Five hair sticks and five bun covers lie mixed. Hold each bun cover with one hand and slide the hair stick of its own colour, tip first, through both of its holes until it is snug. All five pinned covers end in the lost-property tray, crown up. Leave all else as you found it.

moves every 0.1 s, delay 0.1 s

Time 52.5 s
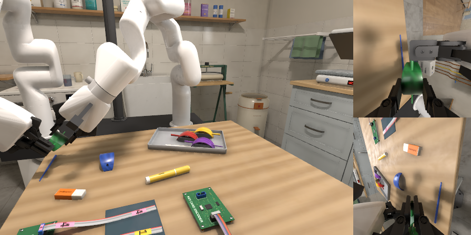C519 R416559360568571518431571484005e353455434 L417557377431571483431429484039e480459472

R499500507501499500500
R500500505
hold
hold
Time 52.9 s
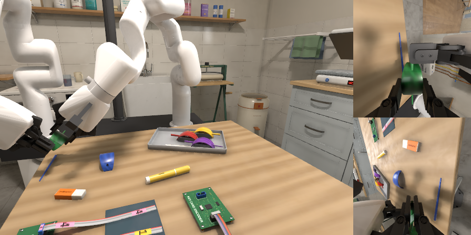C519 R416558361568571518431571484005e352455435 L417557378431570484431429484039e481459472

R503500497
R504500493501499500514
R503500493
R500500496
hold
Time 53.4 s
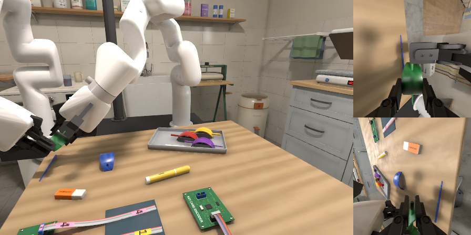C519 R417558360568571519431571484020e353456433 L417557376431571483431429484039e480459472

R498499499
R491493498499501501500 L503500502501499499500
R484487497499501504500 L507500504502498499500
R484491504497500510500 L512499507502496498500
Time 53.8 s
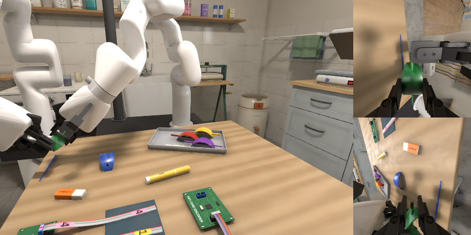C519 R414557359567572518430570484020e352455435 L418557377432571483431430482039e481459473

R490501515496499515500 L518500509503494496500
R495507523495498518500 L525499515505491494500
R495508520495499519500 L530500518507489493500
R496509522495499520500 L538500522508487492500
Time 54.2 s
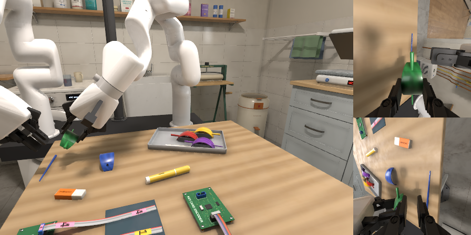C519 R410557364551585514418553479020e349453444 L426557382438576481429435471039e489455478

R496509523494499520500 L544500525509485490500
R495509523494499519500 L547499527509484490500
R495509522495499519500 L546500527510483490500e547497525
R496509522495499519500 L548501528510483489500e538500530
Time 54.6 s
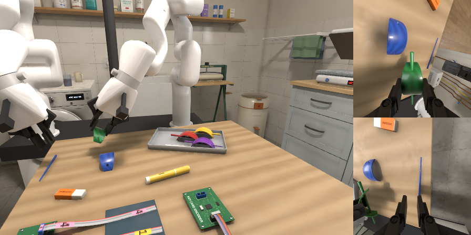C519 R407561373526596507407527475020e346452451 L444557393453586479431449448039e508452488

R497507520495499518500 L547501529510484489500e529502534
R496507517496500515500 L549502529510483489500e527504535
R497504511497500510500 L549502528511483489500e525507533
R498502506499500506500 L549502529511483489500e519508532
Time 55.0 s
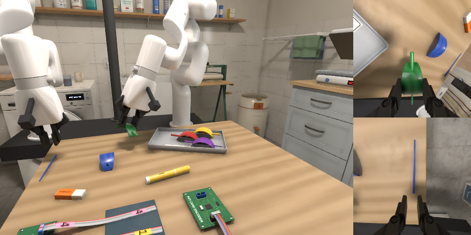C519 R406563381503600501403503474020e346452454 L464557404471594481441467427039e520454502

R500500502 L550503529511483489500e516509531
L547504528510484489500e510508527
L544503526510485489500e508508523
L538503523509487490500e507507518
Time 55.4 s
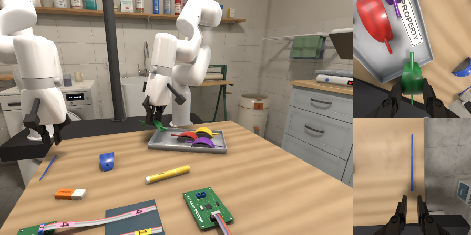C519 R406564382500600500404500474020e347452454 L483558416488599490457485411039e526458515

L533502519508488492500
L526501515506491494500
L519501511505493495500
L511501506
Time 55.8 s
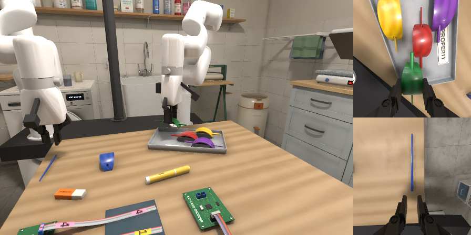C519 R406564382500600500404500474020e347452453 L496559424498600498470497405039e527460520

L504500502
hold
hold
R500508500 L500507500
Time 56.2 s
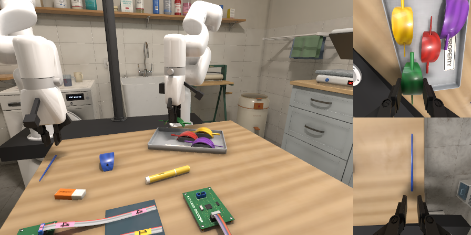C519 R406564382500600500404500474020e347452453 L497559425500600500472500404039e527460520

R500517500 L501515499
R499523501500500500500 L501520500
R500520500 L500517500
R500516500 L500514501
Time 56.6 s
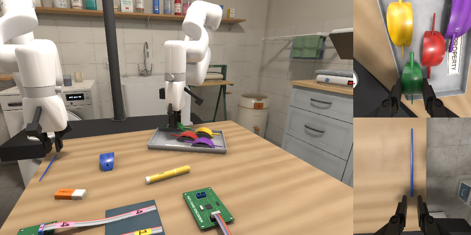C519 R406571382500600500404500474020e350452449 L497566425500600501472500404039e525458515

R500512500 L500510500
R501505500 L500505500
R500503500 L500503500
hold
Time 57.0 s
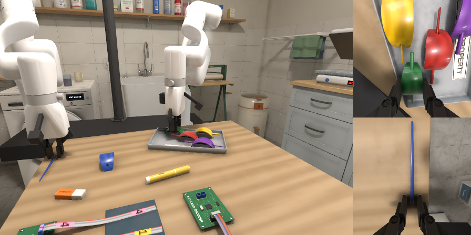C519 R406574382500600500404500474020e351452447 L498569425500600500472500404039e524457514

hold
hold
R500500500500500500480 L500500500500500500510
L500500500500500500508
hold
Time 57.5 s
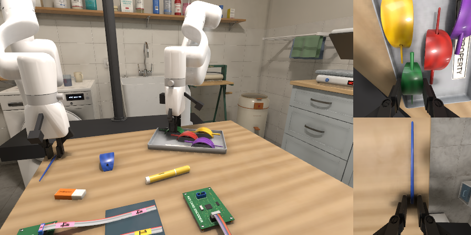C519 R406574382500600500404500474016e351452447 L498569425500600500472500404039e524457514

hold
hold
hold
hold
